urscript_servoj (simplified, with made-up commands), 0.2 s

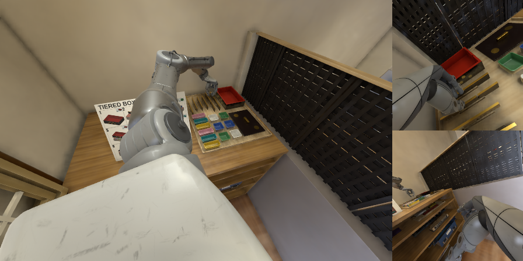R joints -59 5 10 137 91 -68 -28, 138 -165 -7, 0 85 -52, 99 8 14, 104, tips 9 -10 133, 25 112 135, 6 113 135, -11 113 131. L joints 41 83 -59 50 127 -49 -47, 547 788 88, -7 0 -100, -99 15 7, 14, tips 16 -36 134, 26 -66 136, 7 -66 135, -11 -43 71. Torso joints 787. Base. Head 64 48. Camera 85 74 633, 29 60 -75, 90 -43 0
right: servoj([-1.0372, 0.0924, 0.1670, 2.3983, 1.5925, -1.1869, -0.4802])
right: rq_move(0)
right: set_thumb([0.009, -0.010, 0.133])
right: set_index([0.025, 0.112, 0.135])
right: set_middle([0.006, 0.113, 0.135])
right: set_ring([-0.011, 0.113, 0.131])
left: servoj([0.7207, 1.4519, -1.0292, 0.8653, 2.2201, -0.8529, -0.8274])
left: rq_move(221)
left: set_thumb([0.016, -0.036, 0.134])
left: set_index([0.026, -0.066, 0.136])
left: set_middle([0.007, -0.066, 0.135])
left: set_ring([-0.011, -0.043, 0.071])
set_torso([0.787])
set_base([0.000, 0.000, 0.0000])
set_head([1.1217, 0.8440])

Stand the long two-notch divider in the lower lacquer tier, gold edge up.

right: servoj([-1.0372, 0.0926, 0.1673, 2.3976, 1.5935, -1.1871, -0.4809])
right: set_middle([0.007, 0.113, 0.135])
left: servoj([0.7155, 1.4289, -1.0233, 0.8400, 2.2120, -0.8579, -0.8439])
left: rq_move(220)
